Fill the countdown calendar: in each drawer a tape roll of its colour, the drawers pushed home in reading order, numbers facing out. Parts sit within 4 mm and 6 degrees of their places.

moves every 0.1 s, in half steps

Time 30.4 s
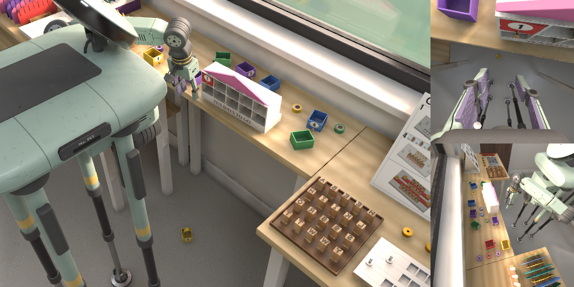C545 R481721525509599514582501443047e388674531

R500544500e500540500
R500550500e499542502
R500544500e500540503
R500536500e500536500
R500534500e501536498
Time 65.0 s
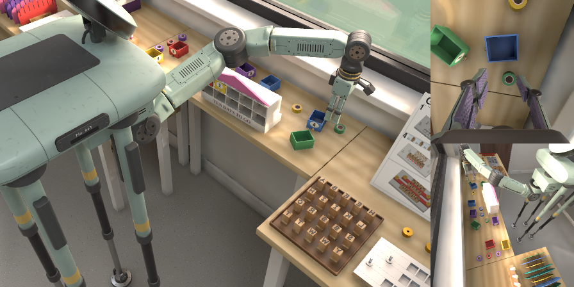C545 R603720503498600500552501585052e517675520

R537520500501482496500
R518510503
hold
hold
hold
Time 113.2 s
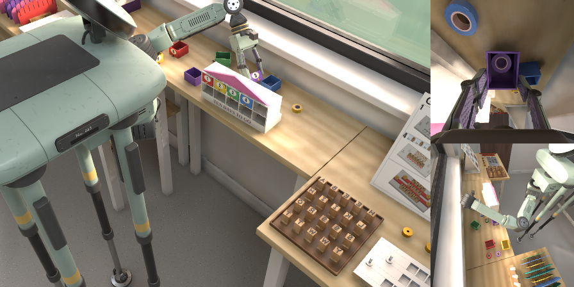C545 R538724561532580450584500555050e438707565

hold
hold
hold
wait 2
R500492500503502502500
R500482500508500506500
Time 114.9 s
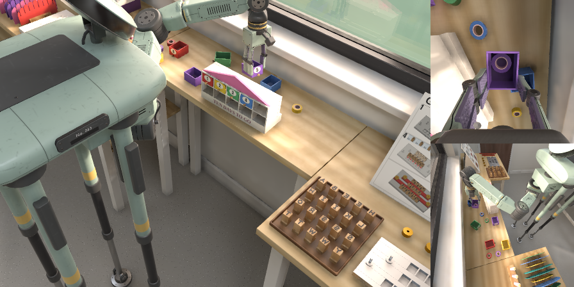C545 R539716560504600492584501555049e450681561

R504492498525500516500
R504494498524500515500
R502496497517500510500
R501496498512500507500
R501500498513502510500
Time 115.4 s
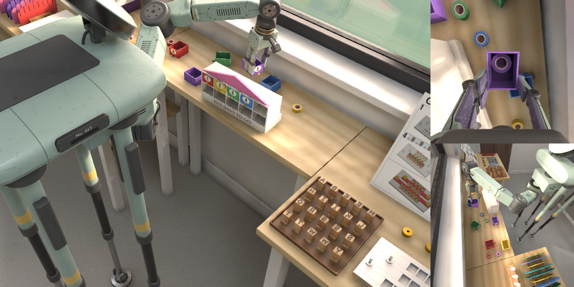C545 R540714559492599513584500555049e457673557

R502504497515500516500
R504506495522500521500
R506506495526500525500
R506508495528500526500
R504508495528500526500
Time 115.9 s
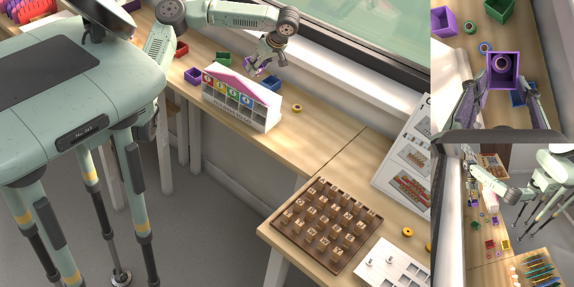C545 R541716558471589534583506555049e469667552

R504508495526500525500
R504508495523500522500e547480470
R501502498504500505500e508482486
R498494503482500484500
R494490505473500472500
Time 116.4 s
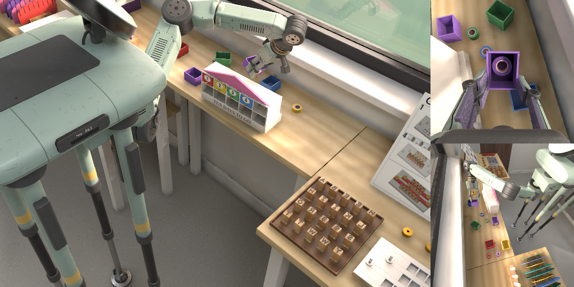C545 R542717558468587537583507556049e474664548

R494490505473500472500
R496490505472500474500
R496492505472500474500
R496494505477500478500
R496496505482500484500
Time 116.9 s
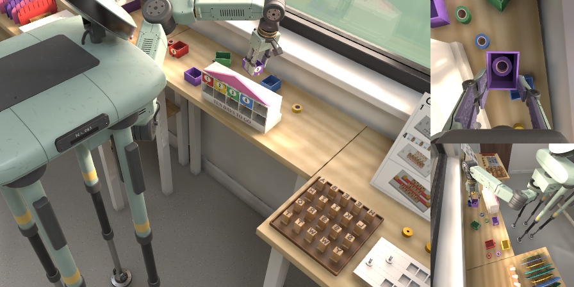C545 R540715559490598515584501555049e459668555

R498498503490500490500
hold
hold
hold
R501502498505500506500
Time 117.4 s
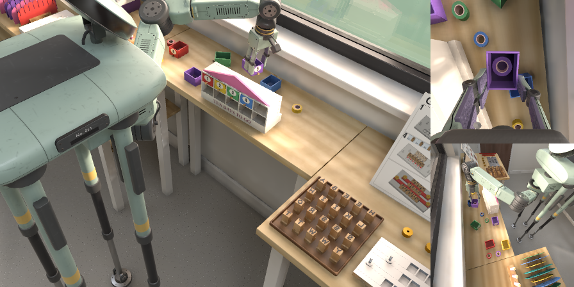C545 R540715559492599512584500555049e456669556

R502502497510500513500
R505504496518500519500
R504508495525500524500
R505508494526500525500
R506508495525500526500
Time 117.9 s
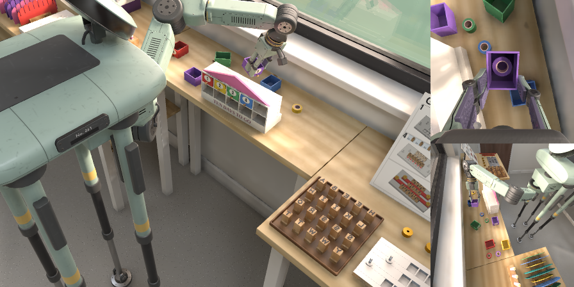C545 R541716558472591531583506555049e467665551

R505508496527500528500
R502508497523500522500
R501502498505500504500
R498494503483500482500
R494490505473500472500
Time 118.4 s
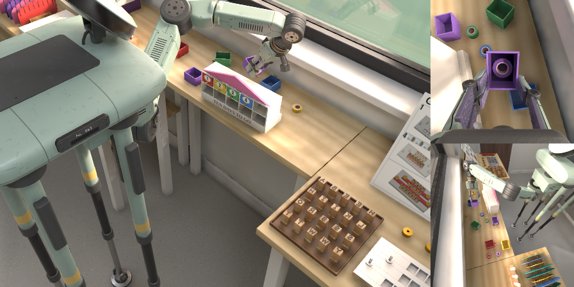C545 R542717558469588535583507556049e473664549

R494490505472500471500
R495490504472500474500
R496492505474500475500
R496494505482500481500
R496496502490500487500
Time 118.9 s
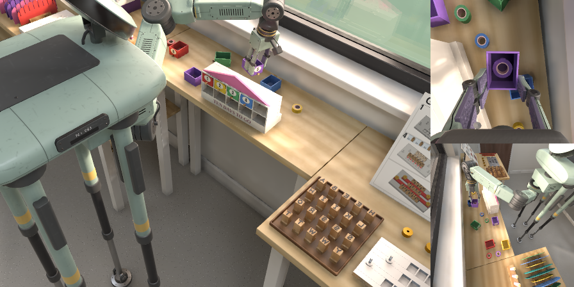C545 R540714559490598514584501555049e458668555

R499492492495500494500
R503486480497500498500
R505476456
R504464438
R503452422502504501500
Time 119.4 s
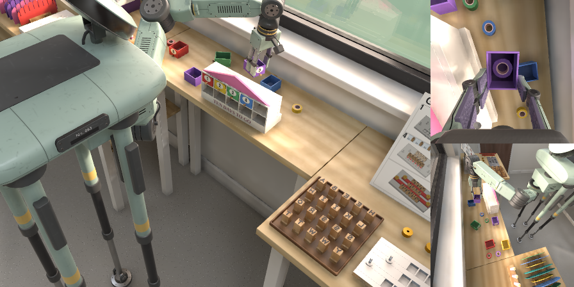C545 R541708548492599513584500554049e458665554

R500448413502508501500
R498448406500518500500
R494452408499530502500
R490456407500546503500
R485464406500556503500
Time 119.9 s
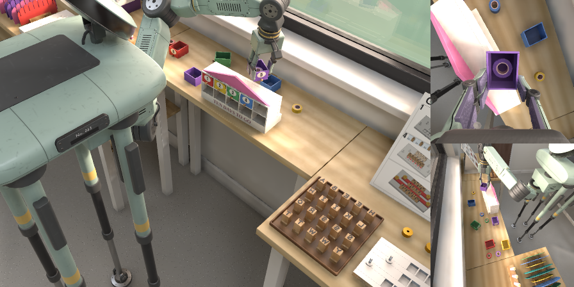C545 R539694522496599516596500527049e462658548

R479474404500560500500
R474484401500562500500
R471498406499562502500
R468514409499562502500
R468536419500556500500
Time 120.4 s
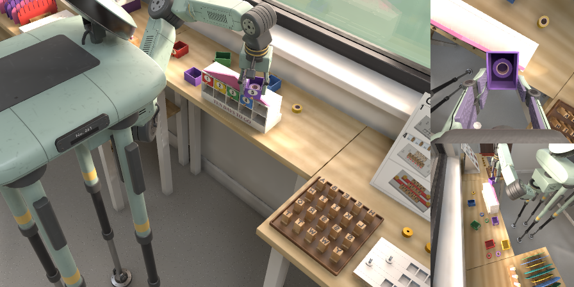C545 R531694496506598517595500469049e466658548

R470556430500548500500
R479568452502534501500
R487574470503526500500
R498558489505516496500
R506538502509510492500
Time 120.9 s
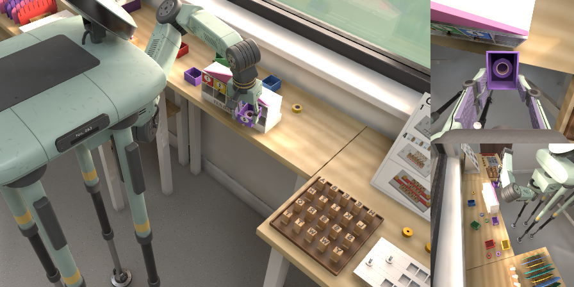C545 R528711487512597519584500445049e472665550

R507522508510504493500
R508508509506500495500
R506500505
hold
hold
R503502502500502500500
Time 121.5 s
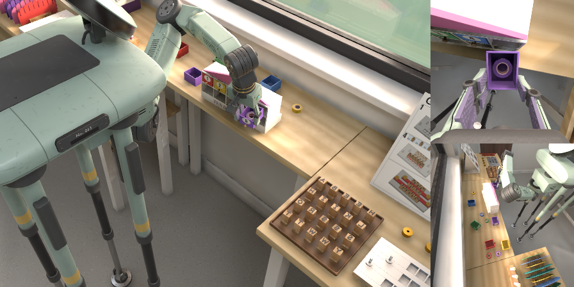C545 R529713488515596523583500445049e472665550

R505504504
R508506506
R511506506501500498500
R512506507
R511504508500502500500
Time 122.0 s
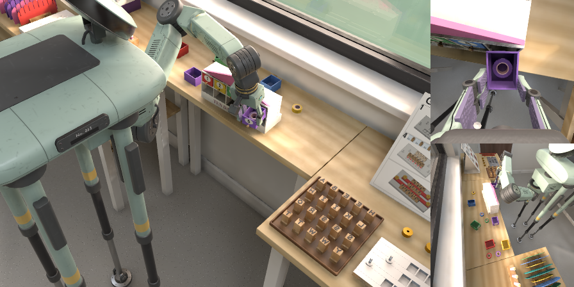C545 R531714490516596523583500444049e472666551

R509500512495508504500
R508494519491512506500
R512492527488514509500
R512490527488514509500
R508494519492510507500
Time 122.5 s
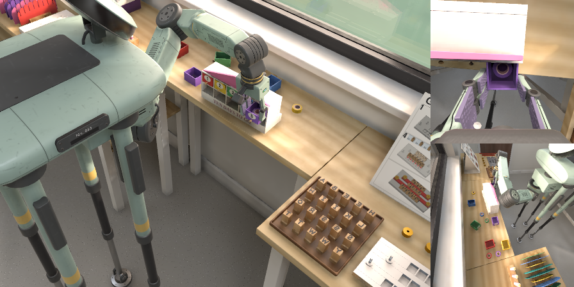C545 R534713495512598513577499436049e470673555

R504496511
hold
hold
R500500500500500500510
R500500500500500500508
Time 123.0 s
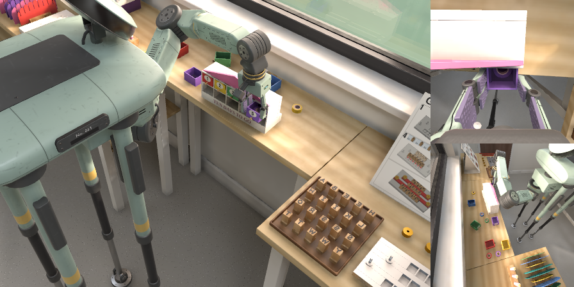C545 R535712497510599512575500434052e470674555

hold
hold
R500500497
R490498487
R479498474
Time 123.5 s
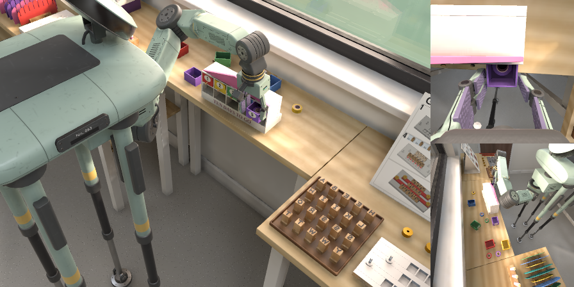C545 R533712495511599512575500434057e470674555

R471498466
R469500462
R485500466
R503498472
R519500484
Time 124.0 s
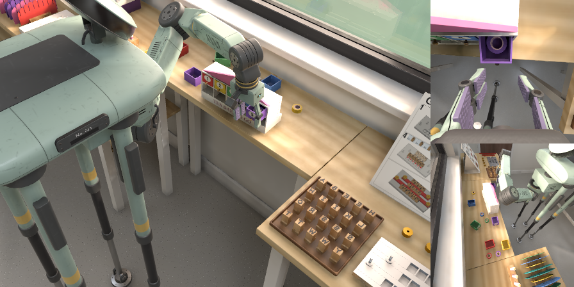C545 R530712486511599512575500434057e473670552

R526500495
R528500513
R528500526
R527500530
R526502529
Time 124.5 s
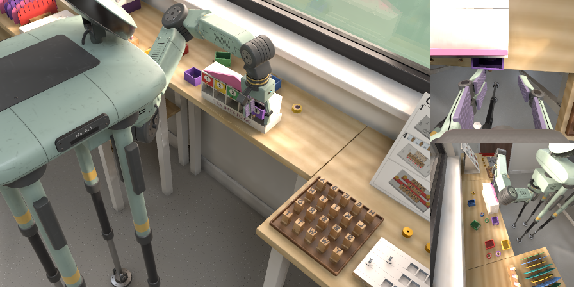C545 R537712491510599512575500434057e476671552

R518500523
R512500517
R507500508
hold
hold
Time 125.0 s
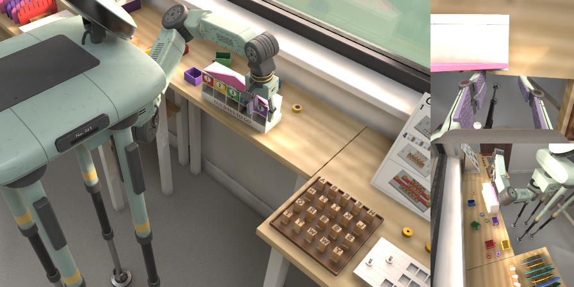C545 R540712494510599512575500434057e475673553

hold
R492498494500496500500
R483494490500492500500
R474482495500478500500
R468468509499460502495
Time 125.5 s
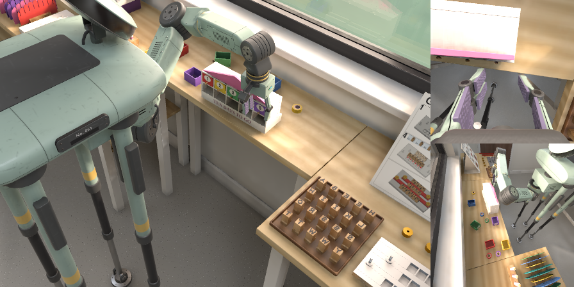C545 R535709493509599513583500444057e474670552

R468454536499438502500e449454492
R471444558496418502500e433448490
R476446569494410501500
R480454577497408500500e447478498
R483464580497406500500e458494503
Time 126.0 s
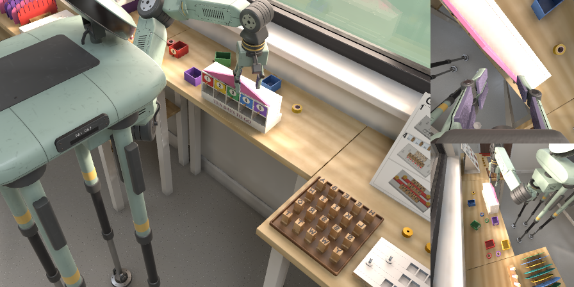C545 R528696510498599512598500522052e458659550

R482474581496404499500e452488497
R483484580498406499500e454496501
R483490580498404499500e462504504
R483502580497406498500e457500500
R482510581500404497500e455508504
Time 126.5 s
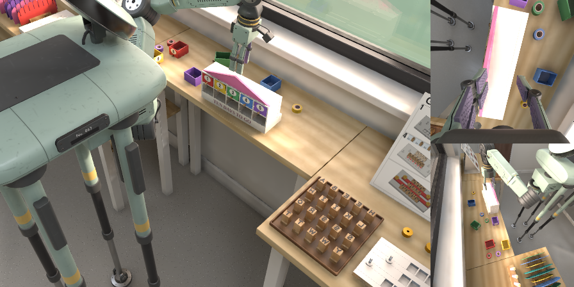C545 R523693533492600503543501591052e446659551

R478520579501404496500e458518509
R478532579501404496500e452512504
R475538576501406496500e450506500
R472540574502406497500e454524508
R467546570502406497500e452524504
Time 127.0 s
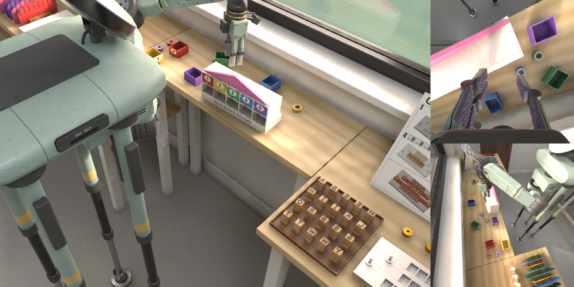C545 R517701552495600498463500593052e433664553

R462556574502402497500e446520499
R456560572504404498500e445534504
R452562567504408498500e447532500
R451560558504414498500e447516490
R455550546506428499500e457506488
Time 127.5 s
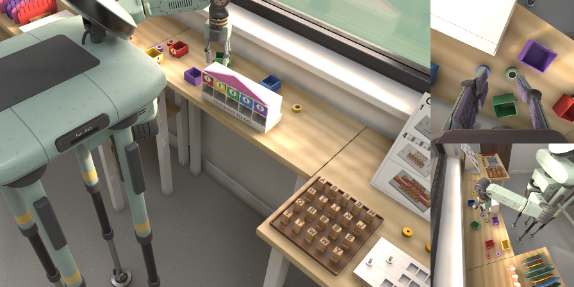C545 R504719572500600499403500522052e418670552

R468536533504448501500e471518498
R480522520500470500500e484532508
R491510508500486500500e492522507
hold
hold
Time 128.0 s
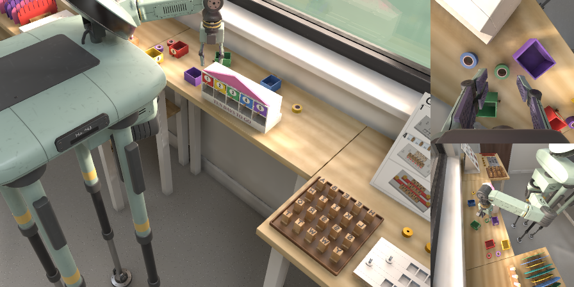C545 R500723576500600500400500501052e414675553

hold
R500510500500502500494
R500522500
R502534501
R502540501
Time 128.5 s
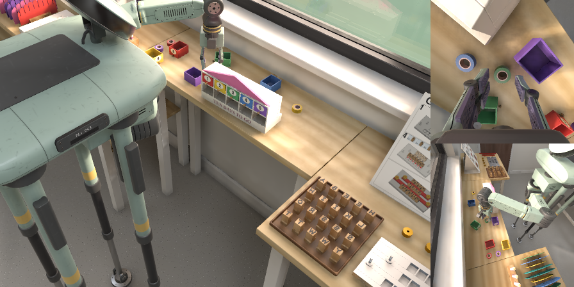C545 R500729576500600500400500502046e414677553

R500532500
R498520499500500500486
hold
hold
hold
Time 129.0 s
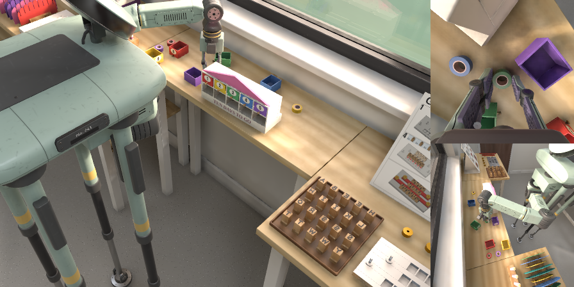C545 R500733576500600500400500502034e413679554

R502498501
R502486501
R500474500500498500500
R504460505500486500500
R508452513500472500500
